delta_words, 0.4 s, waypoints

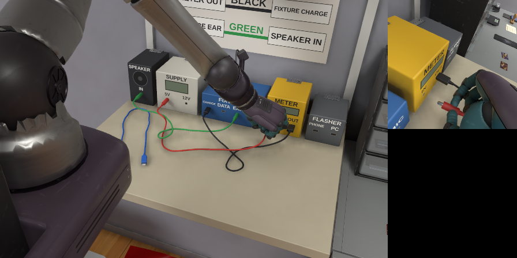R 195 540 810, 9 93 35, 96 1 -28, 0, tips 17 36 106, 19 56 108, 7 45 63, -10 43 56, -22 42 51. Base. Camera 579, 1 55 83, 100 -1 0

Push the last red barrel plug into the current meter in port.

R right 9 down 14 away 12 cw 3t501506497i501493496m500500500r500499500l500500499 B500500500
